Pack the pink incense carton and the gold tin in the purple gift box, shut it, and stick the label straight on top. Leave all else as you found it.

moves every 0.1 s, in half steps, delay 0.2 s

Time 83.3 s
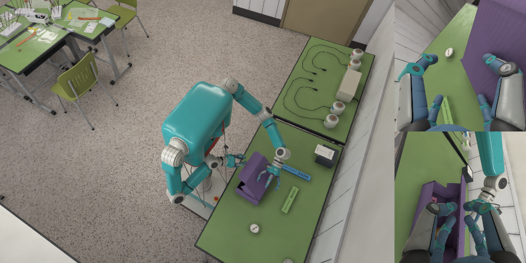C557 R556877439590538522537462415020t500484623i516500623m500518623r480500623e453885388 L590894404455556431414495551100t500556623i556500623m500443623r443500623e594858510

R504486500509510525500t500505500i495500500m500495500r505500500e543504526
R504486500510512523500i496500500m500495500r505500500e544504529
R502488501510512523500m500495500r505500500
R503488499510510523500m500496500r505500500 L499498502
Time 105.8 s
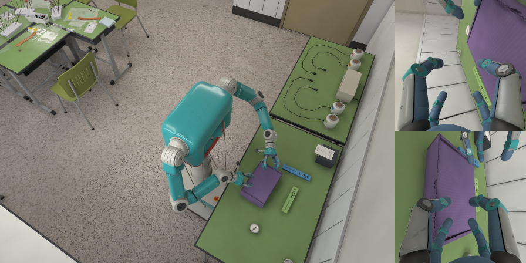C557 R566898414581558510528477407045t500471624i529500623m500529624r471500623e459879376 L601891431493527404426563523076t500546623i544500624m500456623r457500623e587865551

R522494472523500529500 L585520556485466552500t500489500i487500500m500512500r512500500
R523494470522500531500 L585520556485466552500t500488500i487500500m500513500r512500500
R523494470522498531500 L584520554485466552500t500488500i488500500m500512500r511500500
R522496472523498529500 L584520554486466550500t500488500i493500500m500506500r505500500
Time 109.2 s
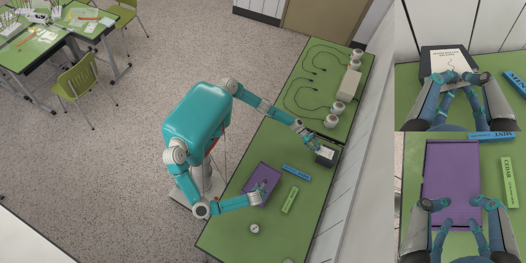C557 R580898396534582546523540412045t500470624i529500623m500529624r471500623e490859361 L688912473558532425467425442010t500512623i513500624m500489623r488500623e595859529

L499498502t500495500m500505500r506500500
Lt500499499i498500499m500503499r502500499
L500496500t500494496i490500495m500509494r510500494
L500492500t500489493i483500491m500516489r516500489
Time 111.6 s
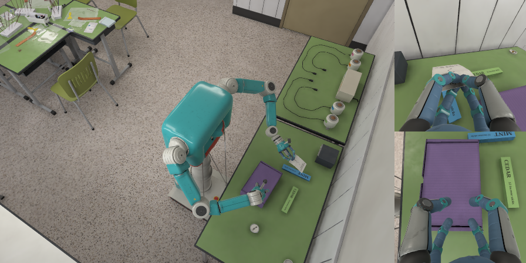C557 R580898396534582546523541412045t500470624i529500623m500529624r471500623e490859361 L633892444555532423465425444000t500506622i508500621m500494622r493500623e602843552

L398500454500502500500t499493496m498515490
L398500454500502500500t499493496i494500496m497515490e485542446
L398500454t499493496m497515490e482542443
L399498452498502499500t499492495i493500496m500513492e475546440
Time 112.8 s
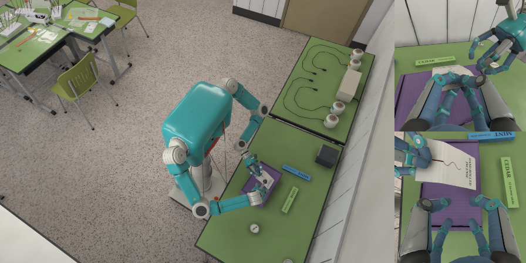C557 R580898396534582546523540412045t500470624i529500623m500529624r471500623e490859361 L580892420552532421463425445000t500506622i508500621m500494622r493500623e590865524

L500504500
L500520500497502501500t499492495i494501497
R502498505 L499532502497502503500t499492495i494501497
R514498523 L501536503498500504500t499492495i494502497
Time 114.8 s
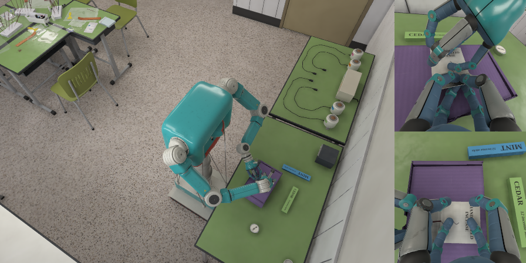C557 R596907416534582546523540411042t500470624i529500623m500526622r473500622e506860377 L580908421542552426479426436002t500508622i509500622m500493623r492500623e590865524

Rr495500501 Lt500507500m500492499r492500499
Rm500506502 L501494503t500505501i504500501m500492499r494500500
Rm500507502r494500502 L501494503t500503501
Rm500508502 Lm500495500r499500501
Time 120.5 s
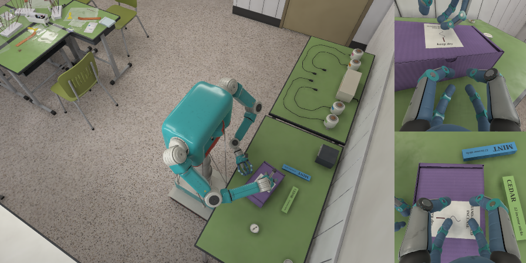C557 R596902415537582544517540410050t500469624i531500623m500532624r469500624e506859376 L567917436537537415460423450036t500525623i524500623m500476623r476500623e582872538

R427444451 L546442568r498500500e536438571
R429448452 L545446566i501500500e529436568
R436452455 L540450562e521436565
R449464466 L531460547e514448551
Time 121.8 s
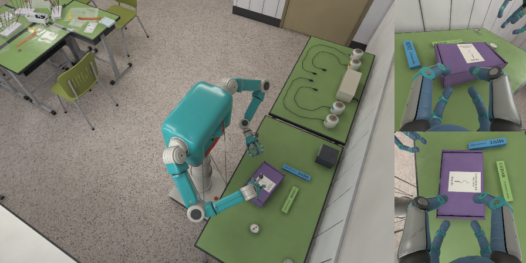C557 R572883397537582544517541410060t500464624i537500623m500537623r464500623e485856355 L583898460536537414460423450045t500529623i529500623m500471623r471500623e595847563

R555528540
R567534547500502500500
R572536551
R572536551500502500500
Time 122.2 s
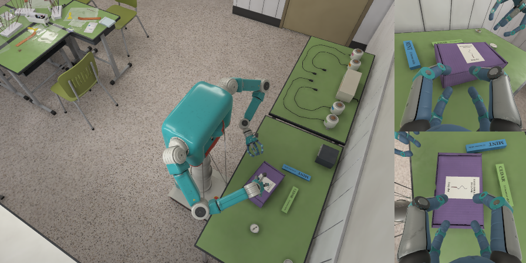C557 R580887403537582543516540410060t500464624i537500623m500537623r464500623e491857360 L583898460536537415460423450045t500529623i529500623m500471623r471500623e595847563

R564540545500504500500
R552542536
R530544521
R510540508
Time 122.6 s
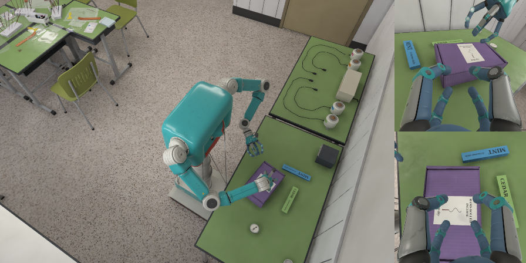C557 R595896413537582543515541410060t500464624i537500623m500537623r464500623e505858372 L583898460536537415460423450045t500529623i529500623m500471623r471500623e595847563

R498534499
R496524498
hold
R497504501
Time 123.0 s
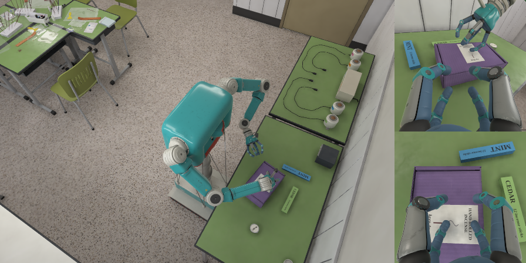C557 R599905416537582543515541410060t500464624i537500623m500537623r464500623e508859377 L583898460536537415460423450045t500529623i529500623m500471623r471500623e595847563

hold
hold
R497484501
R497464501m500503501r499500500
R491448494
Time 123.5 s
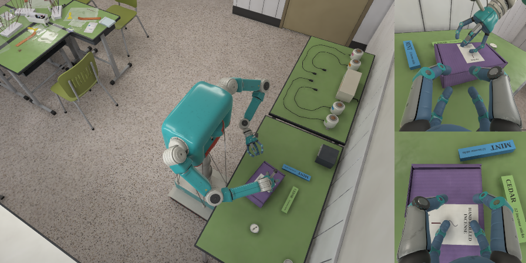C557 R599906416538582543515540410058t500464624i537500623m500535623r464500623e508859378 L583898460536537414460423450045t500529623i529500623m500471623r471500623e595847563

R477444486m500501500
R457448472m500499500e465494453
R441454459
R430458454
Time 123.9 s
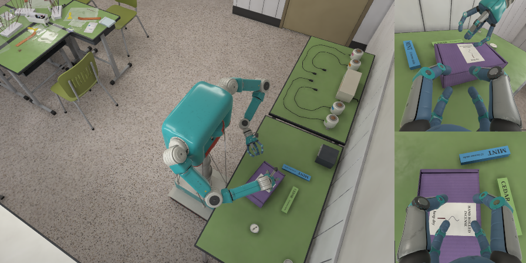C557 R598899415538582543514540410061t500464624i537500623m500538623r463500623e506858374 L583898460536537414460423450045t500529623i529500623m500471623r471500623e595847563

R430458454
R434458456
R438460457
R449468466
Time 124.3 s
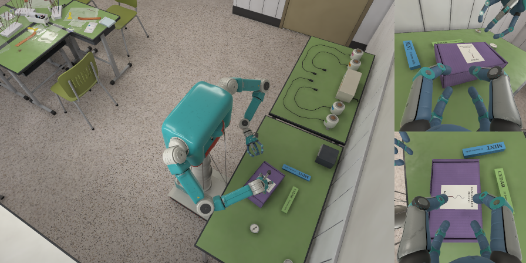C557 R583888405538582543514541410060t500464624i537500623m500537623r463500623e494858362 L583898460536537414460423450045t500529623i529500623m500471623r471500623e595847563

R464476477
R483488489
R495494496
hold
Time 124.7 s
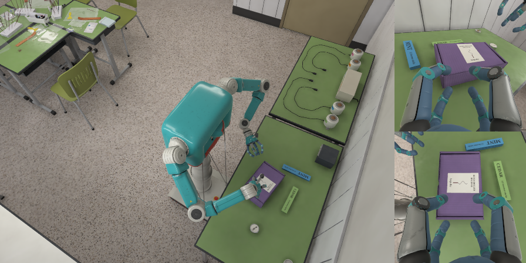C557 R573882397538582543514541410060t500464624i537500623m500537623r463500623e485856355 L583898460536537414460423450045t500529623i529500623m500471623r471500623e595847563

hold
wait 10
R497498501498500499500
hold
hold
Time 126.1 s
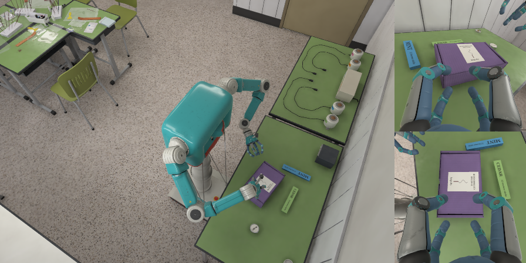C557 R572881396538582543514541410060t500464624i537500623m500537623r463500623e484856355 L583898460536537414460423450045t500529623i529500623m500471623r471500623e595847563

done
